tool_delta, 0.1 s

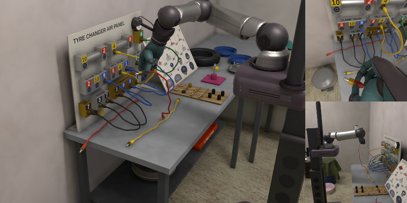R -32 489 1193, -17 87 -47, -36 39 85, 1, tips 18 35 106, 19 57 107, 7 45 62, -10 43 56, -22 41 51. Base. Camera 1616, 0 45 89, 100 -1 0

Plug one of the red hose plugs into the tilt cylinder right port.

R505499433501502507499t502514493i503487493m500499501r500500500l501500501 B500500500
